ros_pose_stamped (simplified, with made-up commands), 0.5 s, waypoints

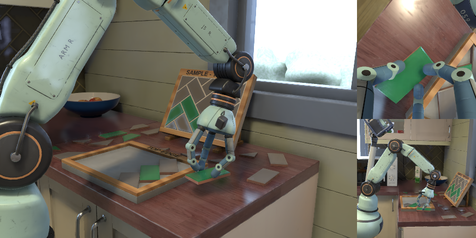R 350 -124 66, -34 5 -94, -17 98 12, 38, tips 0 -29 147, 18 10 143, -24 18 146. Base. Camera -251 -601 359, 71 67 -22, 68 -73 1
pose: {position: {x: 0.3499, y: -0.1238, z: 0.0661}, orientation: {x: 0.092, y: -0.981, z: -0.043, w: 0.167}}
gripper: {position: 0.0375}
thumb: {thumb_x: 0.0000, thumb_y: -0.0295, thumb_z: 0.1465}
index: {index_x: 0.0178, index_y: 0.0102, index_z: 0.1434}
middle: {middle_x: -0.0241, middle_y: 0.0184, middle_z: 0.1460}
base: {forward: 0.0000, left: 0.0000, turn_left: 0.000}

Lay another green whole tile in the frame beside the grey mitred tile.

pose: {position: {x: 0.2866, y: 0.0494, z: 0.0790}, orientation: {x: -0.121, y: -0.976, z: -0.045, w: 0.173}}
gripper: {position: 0.0230}
thumb: {thumb_x: 0.0000, thumb_y: -0.0226, thumb_z: 0.1438}
index: {index_x: 0.0179, index_y: 0.0101, index_z: 0.1433}
middle: {middle_x: -0.0178, middle_y: 0.0105, middle_z: 0.1434}
